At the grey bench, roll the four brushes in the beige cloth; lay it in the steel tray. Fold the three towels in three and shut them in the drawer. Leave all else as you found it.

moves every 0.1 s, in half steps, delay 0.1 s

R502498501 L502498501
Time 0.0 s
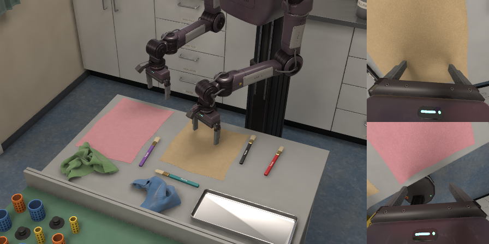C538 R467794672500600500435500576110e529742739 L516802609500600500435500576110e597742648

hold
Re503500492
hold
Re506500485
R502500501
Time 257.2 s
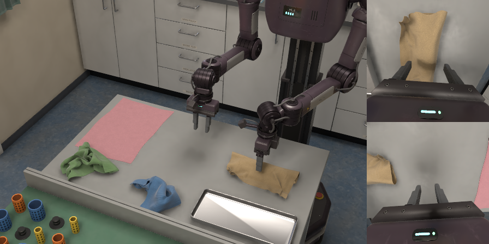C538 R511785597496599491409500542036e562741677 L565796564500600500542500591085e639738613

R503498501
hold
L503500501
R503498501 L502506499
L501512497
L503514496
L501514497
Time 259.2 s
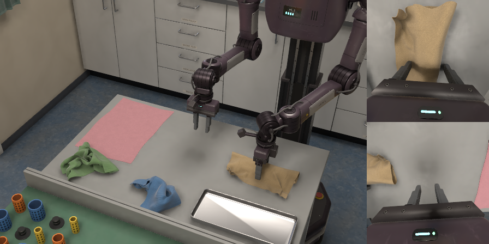C538 R511785597496599491409500542036e562741677 L565805563500600500542500591085e640737610

L502498503500500500493
hold
L502498503498500501496
hold
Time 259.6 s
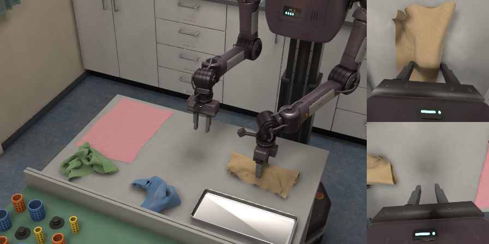C538 R511785597496599491409500542036e562741677 L565805563500600500542500591073e640737610

L504500503
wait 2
L501498502
hold
L503498501500500500497
L503498501500500500496
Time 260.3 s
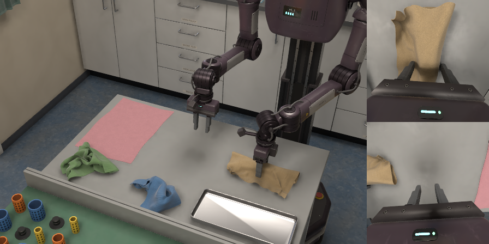C538 R511785597496599491409500542036e562741677 L565805564500600499542501591069e641738610

hold
L501498502500500500497
hold
L503498501500500500497
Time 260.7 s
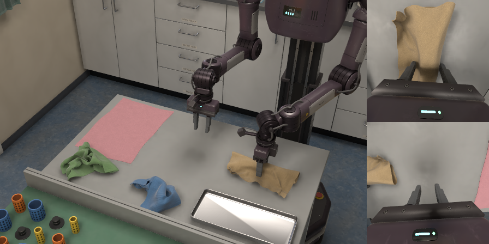C538 R511785597496599491409500542036e562741677 L565805564500600500542500591062e641738610

hold
L503500501500500500497
hold
L501498502500500500497
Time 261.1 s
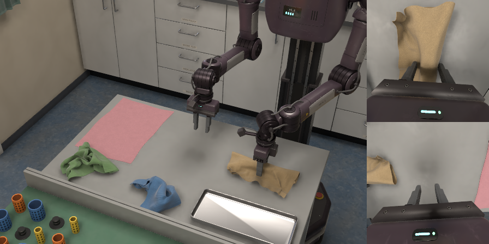C538 R511785597496599491409500542036e562741677 L565805564500600500542500591056e640738610

hold
L501498502500500500497
hold
L503500501501500502497
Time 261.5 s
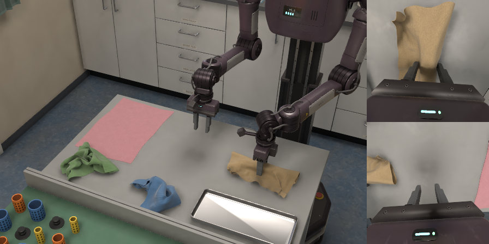C538 R511785597496599491409500542036e562741677 L565805564500600500542500591050e640738610

hold
L503498501500500500497
L501498502
L501500502498500501497
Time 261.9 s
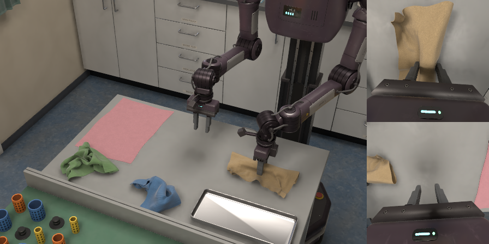C538 R511785597496599491409500542036e562741677 L565805564500600500542500591044e640738610

hold
L503498501500500500497
L503498501
L503498501500500500497
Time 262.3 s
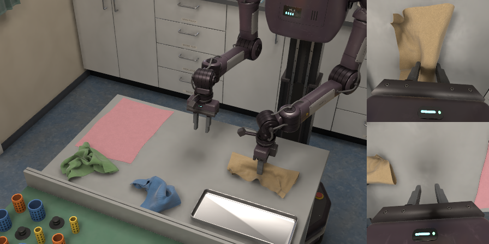C538 R511785597496599491409500542036e562741677 L565805564500600500542500591039e641738610

hold
L503500501500500500497
hold
hold
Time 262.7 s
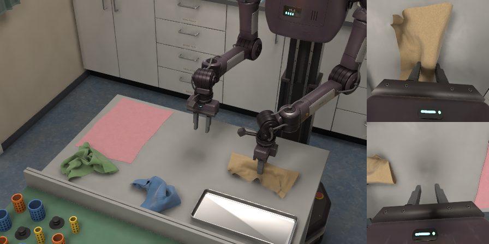C538 R511785597496599491409500542036e562741677 L565805564500600500542500591036e640738610

L502500503500500500497
hold
hold
hold
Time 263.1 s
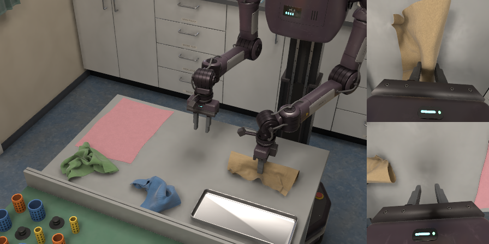C538 R511785597496599491409500542036e562741677 L565805564500600500542500591032e641738610

hold
hold
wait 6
Le498500505
hold
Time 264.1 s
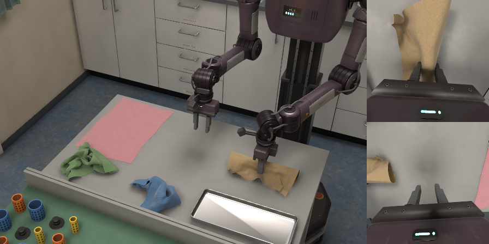C538 R511785597496599491409500542036e562741677 L565805564500600500542500591032e641738610

L503500501e498502513
Le496504514
hold
L503496501
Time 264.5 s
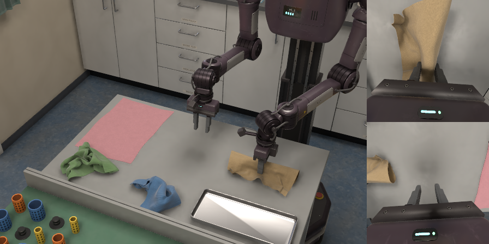C538 R511785597496599491409500542036e562741677 L565805564500600500542500591032e640738613

L502490499
L502484499500500500497
L500480500
L503480501
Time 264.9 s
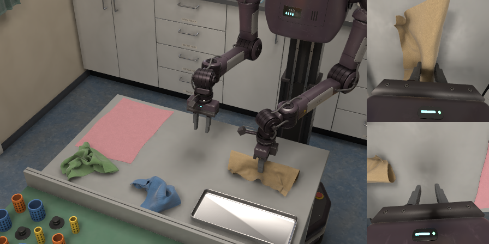C538 R511785597496599491409500542036e562742677 L565803564500600500542500591031e640739613

L502478499
L502476499
L501474497500502500497
L503474496
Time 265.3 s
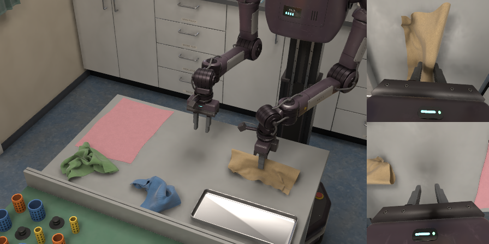C538 R511785597496599491409500542036e562742677 L565798563500600500542500591026e640739614

L500470496500500500497
L501472497
L502484499500500500497
hold
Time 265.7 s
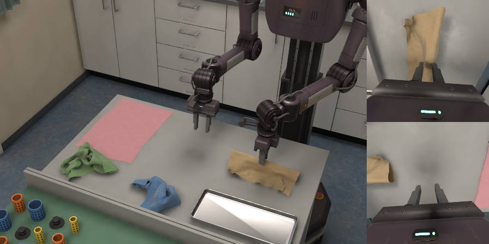C538 R511785597496599491409500542036e562742677 L565793562500600500543500590020e639738614

L503498501500500500497
hold
L503498501500500500497
hold
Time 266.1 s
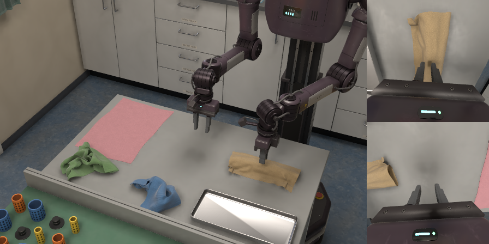C538 R511785597496599491409500542036e562742677 L565793562500600500543500590014e639738614

L501500502500500500497
hold
L501498502500500500497
L503498501
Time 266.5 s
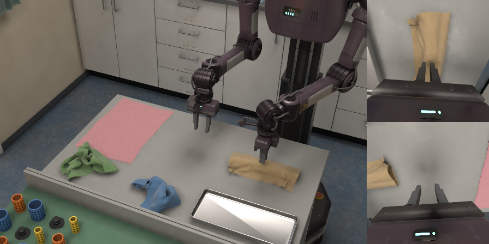C538 R511785597496599491409500542036e562742677 L565793562501600500543500590005e639738614

R504500500500500500512 L504498500498500501531
R517522486495500503500 L517498497498498501500
R535550469490500506518 L533498493500496500540
R542544468492492507500 L536500494501496502500
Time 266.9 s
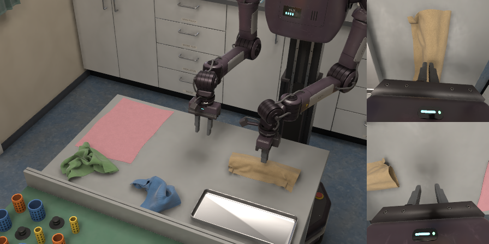C538 R513788594495599488409500542036e561742678 L567793562500600500542500591012e640739614

R539520476496478505515 L528500496501498502532
R535502481500470504500 L517500497500498500500
R534498483502466503505 L513500499499498498509
R531498485504464503500 L513500499
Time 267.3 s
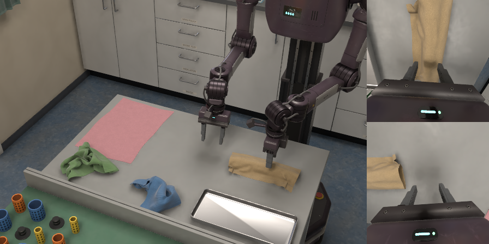C538 R521793589493599485403497526062e557742681 L572793561500600500540500592057e643740617

R527500487504464503504 L512498500500500500505
R525498488505464504500 L510498501
R525498488505464504504 L510500501500500500506
R524498489504464503500 L510500501
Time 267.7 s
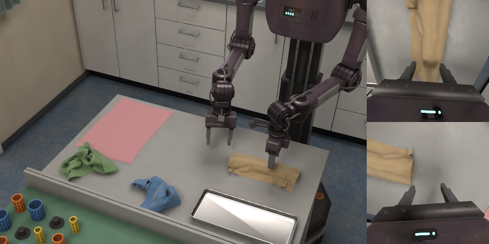C538 R527793586494599487400494498070e556742679 L574793560500600500540500592068e644740617

R525498491504464503505 L510500501500498500506
R525498491505464504500 L508500502
R524498489505464504504 L508500502500500500506
R525498488504466503500 L507500501
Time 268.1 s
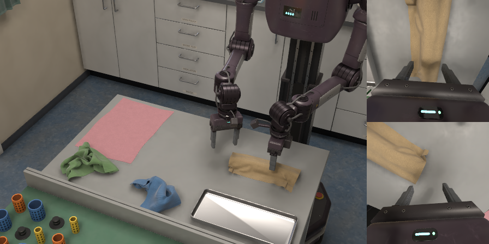C538 R532793583495599489405492470079e555742676 L576793561500600500539500592080e645740618

R528498489504466503505 L507500501500500500505
R530500488505464502500 L508500502
R531500485506464499505 L511500503502498499505
R531500485506464499500 L511500503
